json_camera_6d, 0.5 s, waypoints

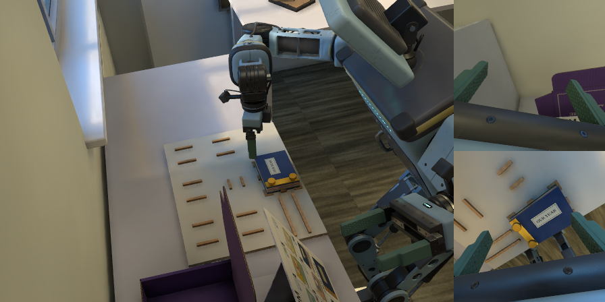R 82 -30 1391, 8 74 67, 19 -67 72, 110. L 208 138 737, -94 32 -12, -20 -24 95, 110. Base. Camera 1855, -8 -74 -66
{"right": {"position": [0.082, -0.030, 1.391], "rotation": [-0.978, -0.067, 0.196, 0.190, -0.670, 0.718], "gripper": 0.110}, "left": {"position": [0.208, 0.138, 0.737], "rotation": [-0.272, -0.918, -0.289, -0.203, -0.239, 0.950], "gripper": 0.110}, "base": [0.000, 0.000, 0.000]}

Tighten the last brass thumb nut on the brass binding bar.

{"right": {"position": [0.077, -0.039, 1.391], "rotation": [-0.992, -0.004, 0.126, 0.096, -0.672, 0.734], "gripper": 0.110}, "left": {"position": [0.208, 0.138, 0.737], "rotation": [-0.274, -0.917, -0.291, -0.202, -0.241, 0.949], "gripper": 0.110}, "base": [0.000, 0.000, 0.000]}
